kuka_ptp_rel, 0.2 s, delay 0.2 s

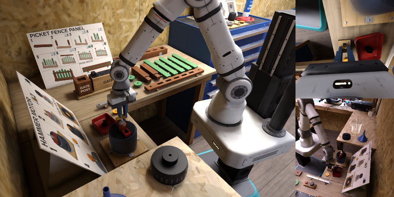R joints 17 26 118 0 36 -122, 496 -136 32, 0 0 -100, 97 24 0, 14. Torso joints 381. Camera 636 533 614, -29 -76 -58, -94 34 2

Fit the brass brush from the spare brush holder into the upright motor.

PTP_REL {A1 -0.01, A2 -1.15, A3 -0.26, A4 -0.01, A5 1.40, A6 0.02}
GRIP(0.0)
